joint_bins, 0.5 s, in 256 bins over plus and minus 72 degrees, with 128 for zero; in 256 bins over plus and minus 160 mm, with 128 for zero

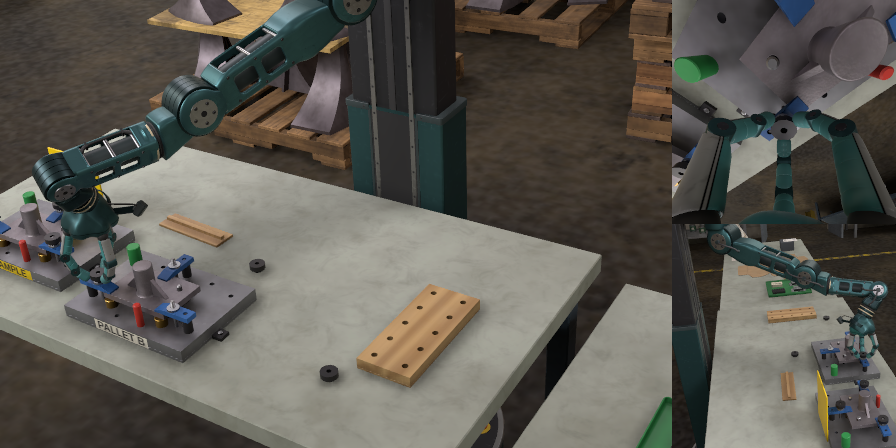R joints 24 62 24 -28 -114 -45, 550 -261 87, 4 -3 -100, 96 29 3, 27, tips 0 -21 152, 18 10 152, -21 12 152. Torso joints 716. Base. Camera 1514 1020 1080, -68 -51 -52, -56 82 -8

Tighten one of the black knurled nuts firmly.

124 106 174 107 148 49 58 128 125 128 131 130 128 125 130 128 128 128 128 128
